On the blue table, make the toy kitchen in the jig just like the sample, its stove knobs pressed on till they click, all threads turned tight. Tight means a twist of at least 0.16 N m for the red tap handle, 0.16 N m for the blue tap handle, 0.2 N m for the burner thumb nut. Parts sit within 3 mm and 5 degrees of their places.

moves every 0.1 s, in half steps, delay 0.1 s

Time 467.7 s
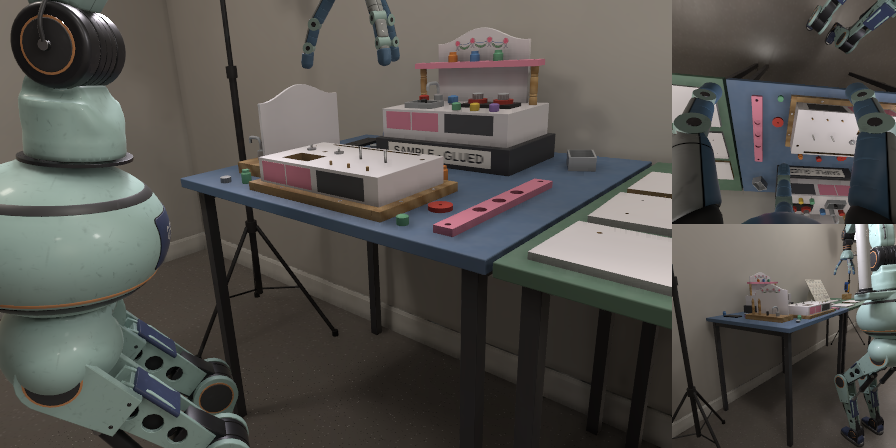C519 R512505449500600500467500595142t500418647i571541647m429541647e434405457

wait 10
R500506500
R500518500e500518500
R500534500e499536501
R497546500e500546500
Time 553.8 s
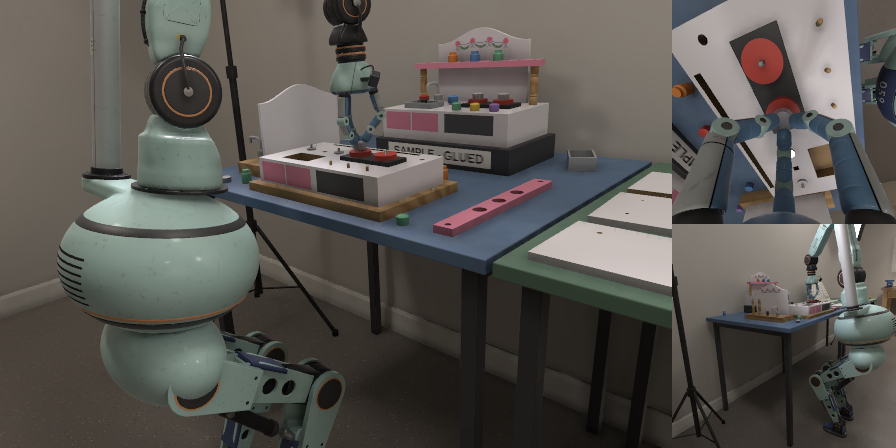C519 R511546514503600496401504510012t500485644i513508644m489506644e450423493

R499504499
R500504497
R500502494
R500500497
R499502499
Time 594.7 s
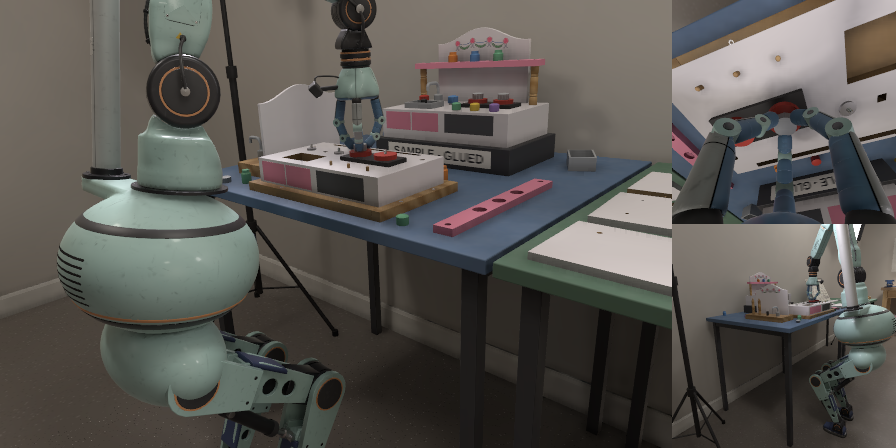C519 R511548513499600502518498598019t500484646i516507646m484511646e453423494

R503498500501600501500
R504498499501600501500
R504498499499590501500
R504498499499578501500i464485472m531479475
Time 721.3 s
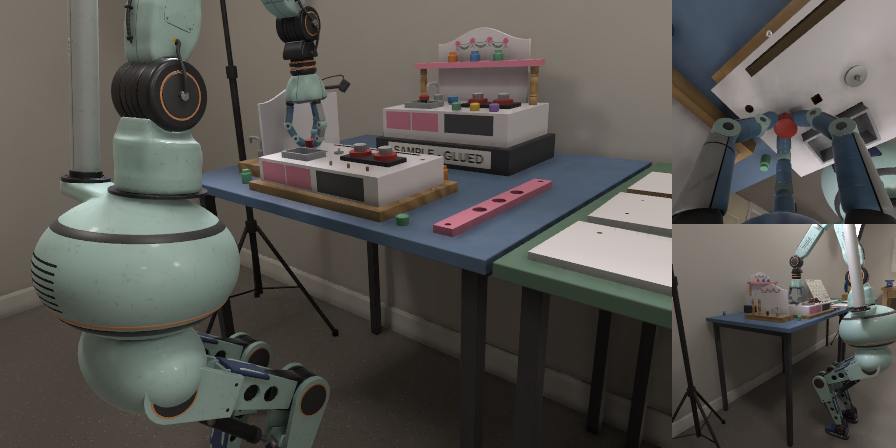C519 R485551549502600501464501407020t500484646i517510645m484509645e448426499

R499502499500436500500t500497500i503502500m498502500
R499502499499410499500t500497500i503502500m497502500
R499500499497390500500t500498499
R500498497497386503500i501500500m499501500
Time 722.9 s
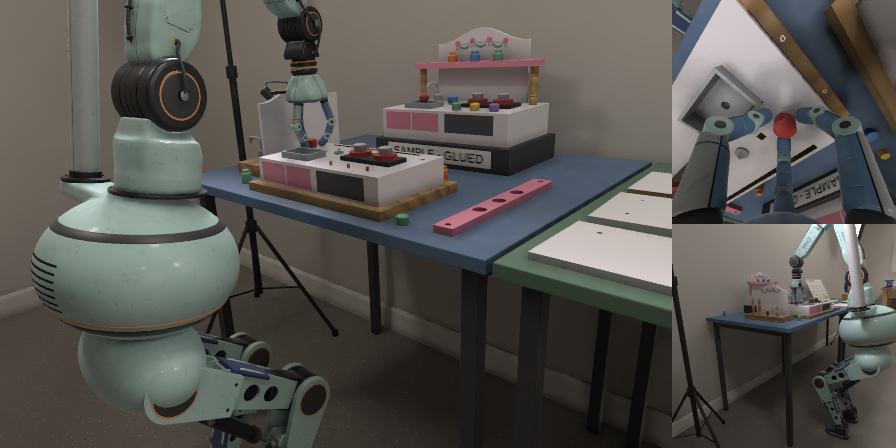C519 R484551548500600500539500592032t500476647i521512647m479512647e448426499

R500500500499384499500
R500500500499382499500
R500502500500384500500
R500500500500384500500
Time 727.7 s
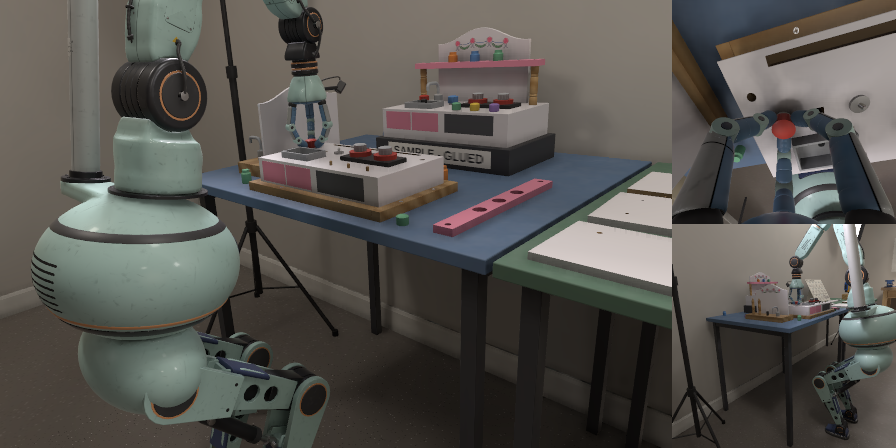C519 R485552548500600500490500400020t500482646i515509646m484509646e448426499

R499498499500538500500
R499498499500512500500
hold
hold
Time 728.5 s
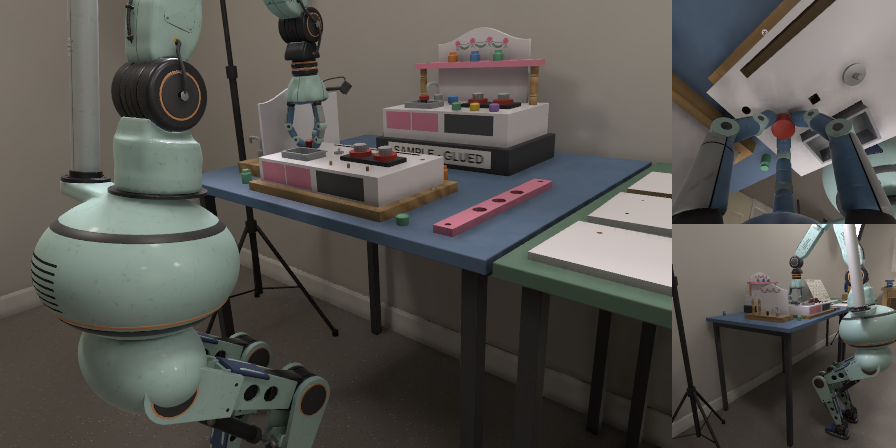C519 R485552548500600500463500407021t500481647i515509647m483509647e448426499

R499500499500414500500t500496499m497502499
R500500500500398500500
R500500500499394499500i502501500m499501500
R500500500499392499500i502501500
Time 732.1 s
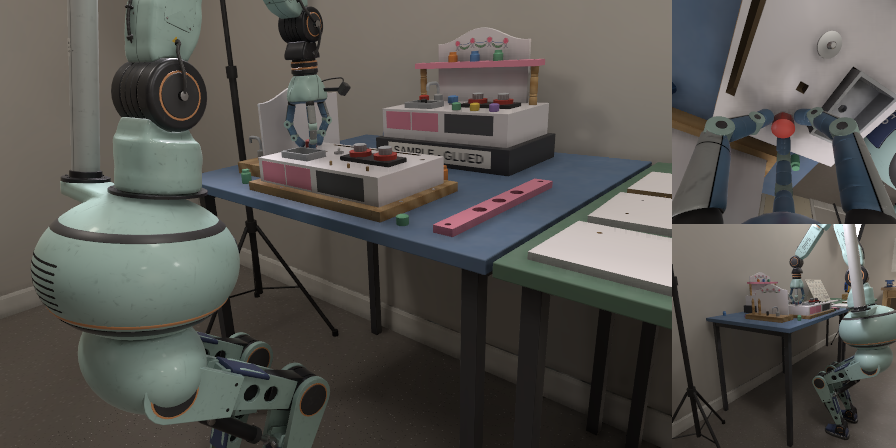C519 R484552548500600500424500435026t500479646i518510647m481510646e448426499

R500500500500576500500t500499500i499499499m504498500
R500500500500598500500t500503498i494497497m505497497
R500500500500608500500t500511495i485492492m513491492
R500500500500608500500t500518491i477488486m521486486
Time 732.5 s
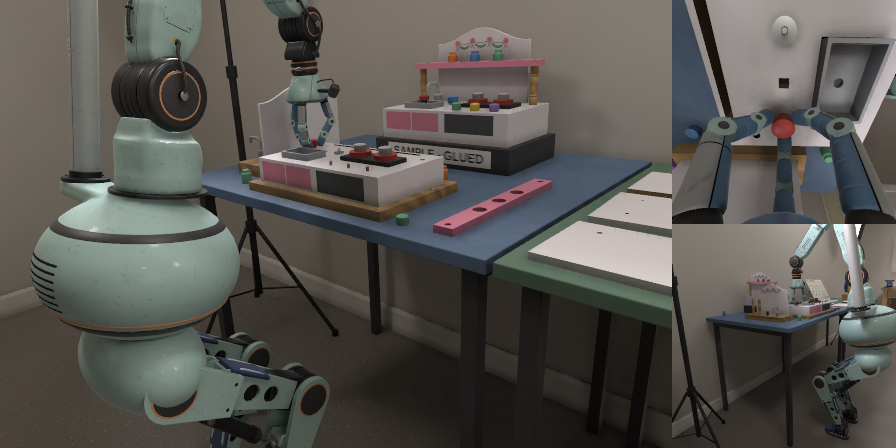C519 R484552548500600500401500484024t500479646i517509647m483511647e448426499

R500500500500612500500t500519491i476488485m522485485
R501498501500610500500
R503498500500608500500m522484485
R503498500501608499500i477490486m522483485
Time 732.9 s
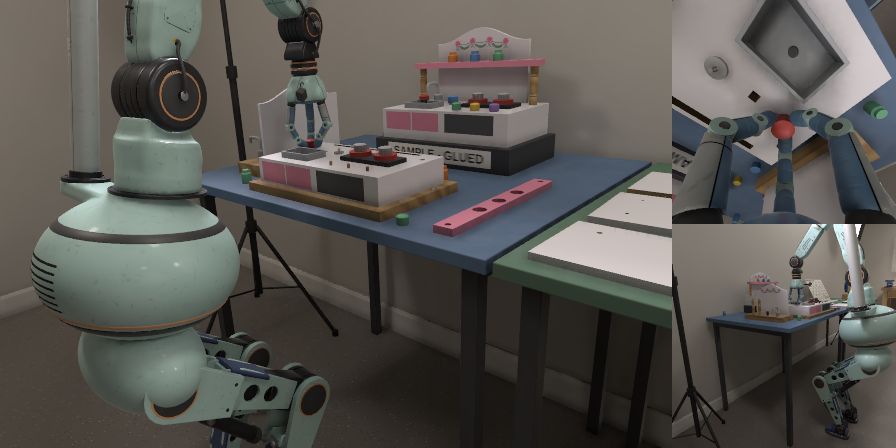C519 R484552548500600499422501563020t500482646i515507646m484511646e448426499

R503498500501612499500m521482485
R501498499501610501500
R501498499501612501500
R501498499500610500500
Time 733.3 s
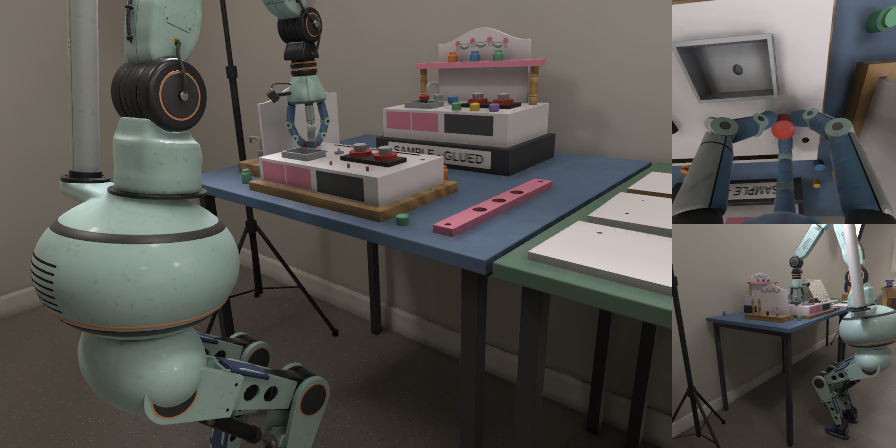C519 R484552548500600500493500600020t500482645i515508646m484511646e448426499

R501498499500610500500
R503498497500610500500t500516492i476490486m521481485
R502498496500610500500
R502498496500608500500
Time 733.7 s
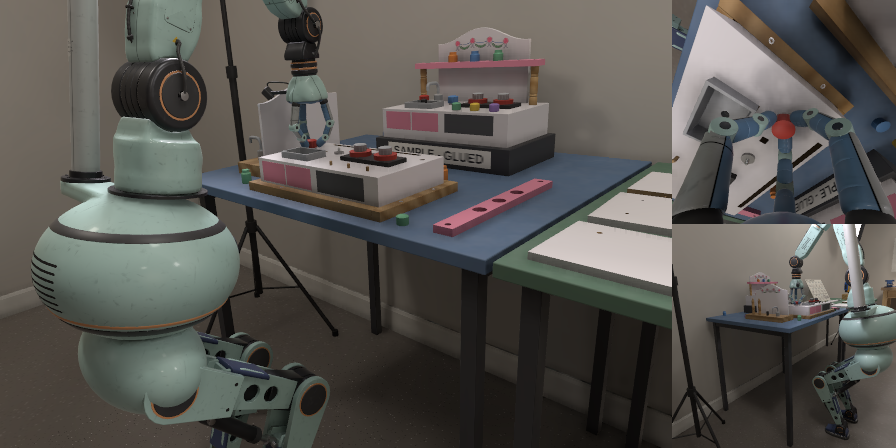C519 R484552549500600500569500572020t500482646i515508646m484511646e448426500

R502498496500612500500
R500500497500612500500m522486485
R499500496500612500500
R499498496501608499500i478486485m523487485
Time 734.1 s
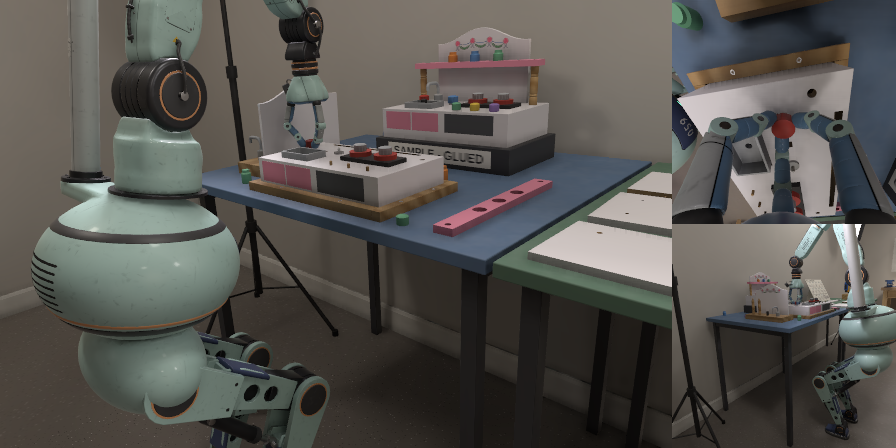C519 R485552549500600500600500497020t500482646i513511646m483507646e449427500

R499498496500612500500
R497498497500610500500i479485485m523488485
R499500499500610500500
R499498499500608500500
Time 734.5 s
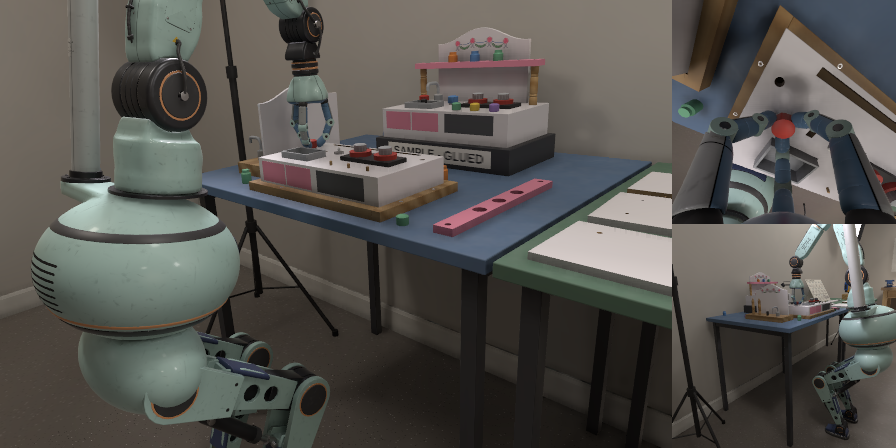C519 R485552548500600500565500424020t500482646i514510646m483508646e448426499

R499498499500610500500
R499500499500608500500
R499498499500594500500
R499498499500568500500
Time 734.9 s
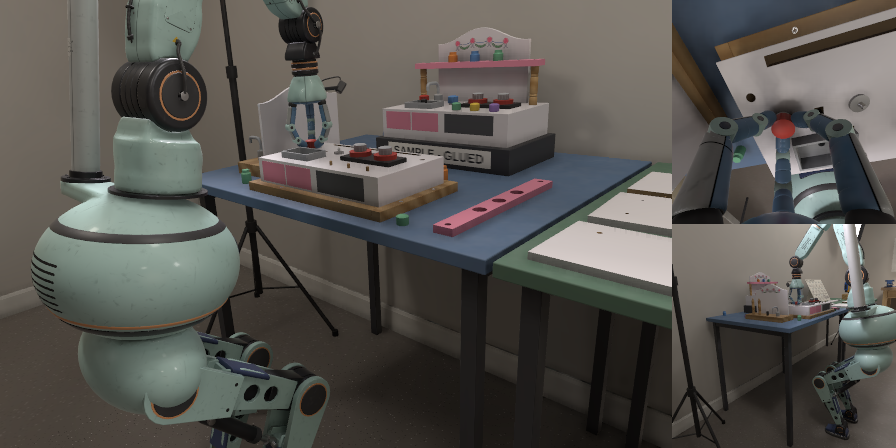C519 R485552548500600500489500401020t500481646i514510646m483508646e449426499

R500498500500538500500t500517491i479486486m523489486
hold
hold
hold
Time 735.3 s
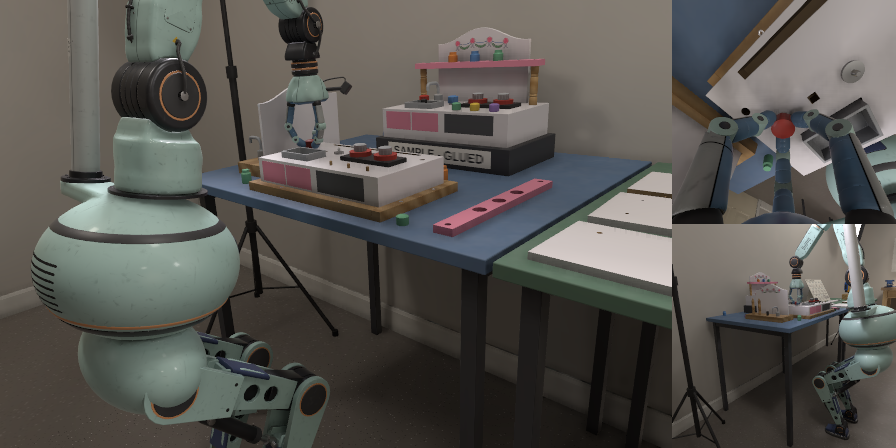C519 R485552548500600500457500410020t500481646i514509646m484508646e448426499

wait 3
R499496499i479485485
hold
hold
R500498500500494500500t500514494i484488490m518492490
R500498500500484500500t500505498i494496497m506497497
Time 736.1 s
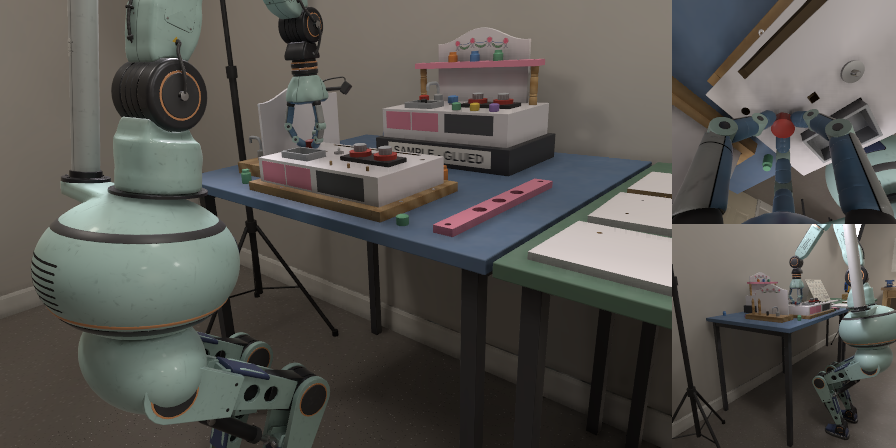C519 R485552548500600499458500409020t500481646i514509646m484508646e448426499

R500496500500462500500t500499500i501500500m499500500
R500498500500436500500t500497500i503501500m497502500
R500498500500414500500t500496500i503502500m497502500
R500500500500400500500
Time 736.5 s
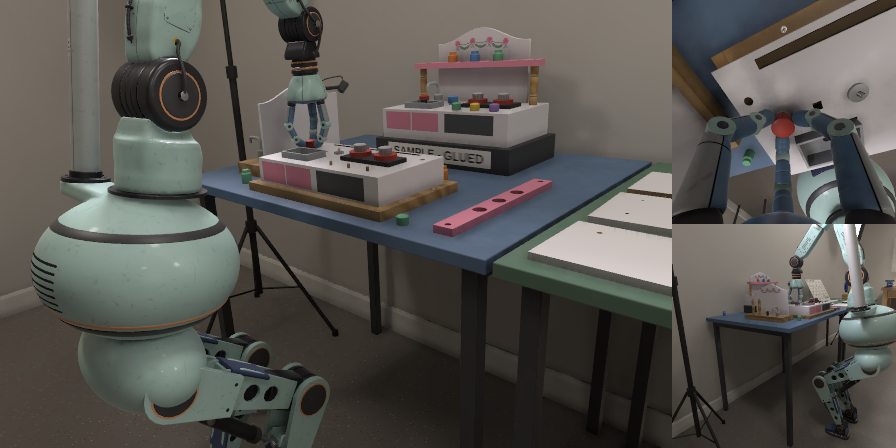C519 R485552548501600500493500400026t500478646i517511647m481509646e448426499

R500500500500392500500
R500500500499392501500i503501500m499501500
R500500500499392501500i503501500m499502500
R500500500500390500500t500499500
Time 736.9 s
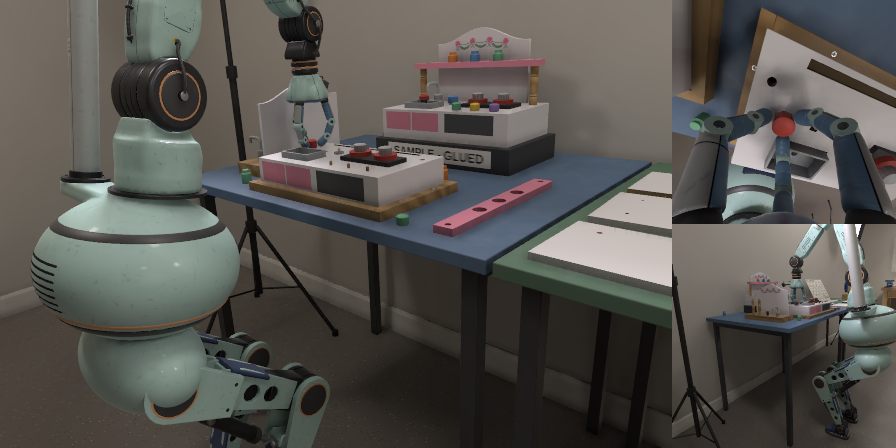C519 R485552548500600499567500426030t500476646i519512647m479510646e448426499

R500500500500390500500
R500500500500392500500i501500500
R500500500500390500500
R500500500500394500500
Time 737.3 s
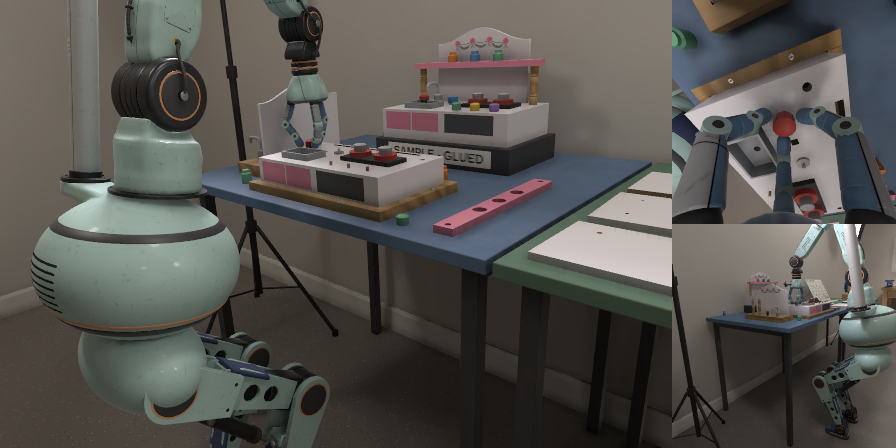C519 R485552548500600500600500499033t500475646i521513647m479512646e448426499

R500500500500392500500
R500500500499394499500
R500500500499392499500
R500500500499390501500
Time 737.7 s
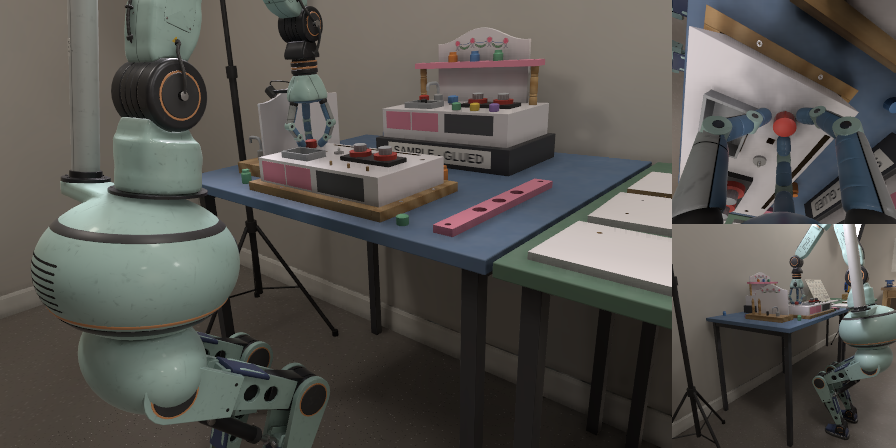C519 R485552548501600500569500572033t500475646i521512647m479512646e448426499

R500500500499392501500
R500500500500394500500
R500500500500390500500
R500500500499390499500
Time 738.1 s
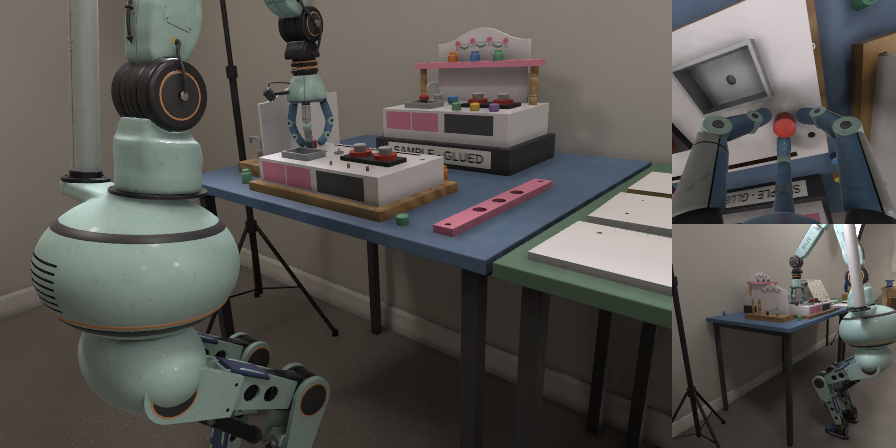C519 R484552548500600500494500600033t500475646i521512647m479512646e448426499

R500500500499392499500
R500500500500392500500
R500500500500392500500
R500500500500392500500
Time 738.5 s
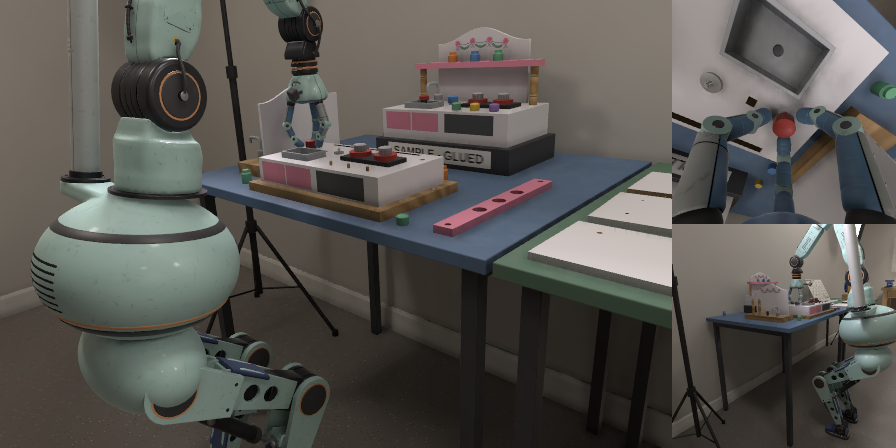C519 R485552548500600500423500564033t500475646i521512647m479512646e448426499

R500500500499392499500
R500500500499390499500
R500500500499392501500
R500500500499396501500
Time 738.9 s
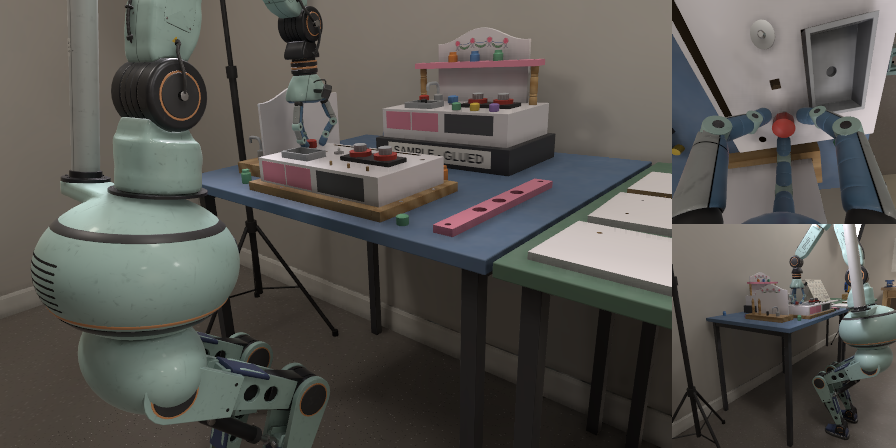C519 R484552548500600500401500486033t500475646i521512647m479512646e448426499

R500500500500412500500
R500500500501432499500
R500500500500462500500
R500500500500488500500
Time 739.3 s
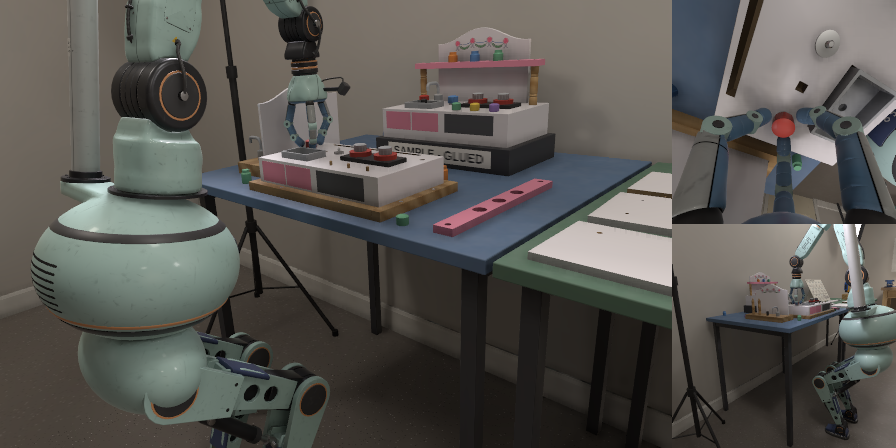C519 R484552548500600500426500433033t500475646i521512647m479512646e448426499

hold
hold
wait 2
R500502500
hold
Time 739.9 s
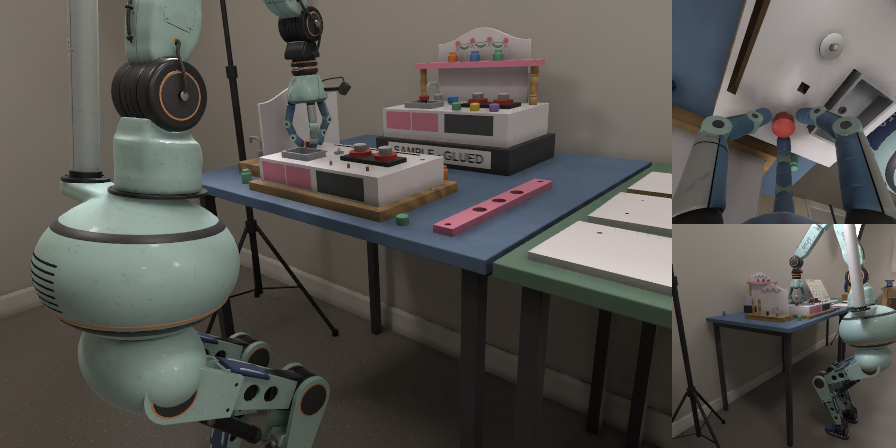C519 R485552548500600500427500431033t500475646i521512647m479512646e448426499

hold
hold
R500500500500506500500t500504500i496497500m503498500
R500500500500514500500
R500500500500530500500t500504500i496497500m503498500
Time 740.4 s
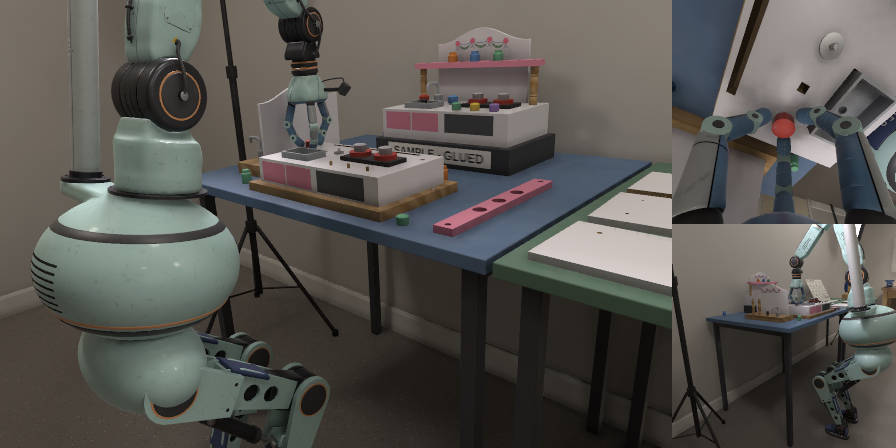C519 R484552548500600500426500433032t500476646i521512647m479512646e448426499

R500500500500550500500t500504500i495498500m504498500
R500500500500576500500t500504500i495498500
R500500500500598500500t500502499i496498498m503498499
R500500500500608500500t500509495i487493492m512493493
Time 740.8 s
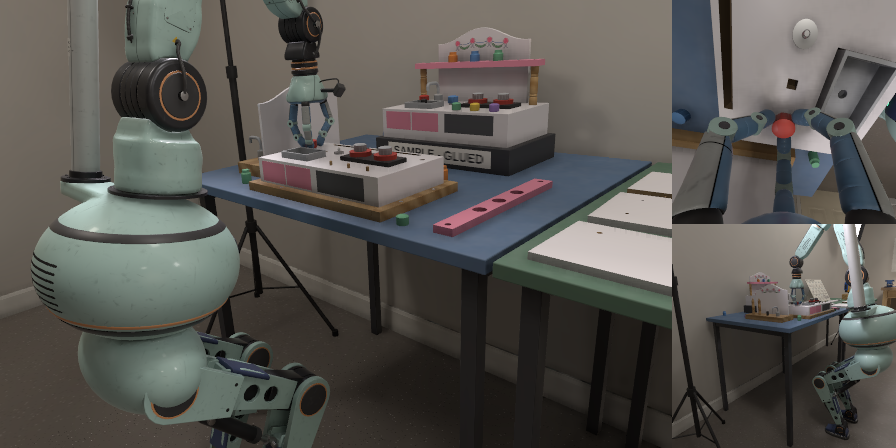C519 R485552548500600500407500464024t500480647i517509647m482510647e448426499

R500500500500608500500t500516491i479488486m520488487
R500500500500610500500t500518491i477488485m522486485
R500498500500610500500
R500498500500610500500t500516492m521486487
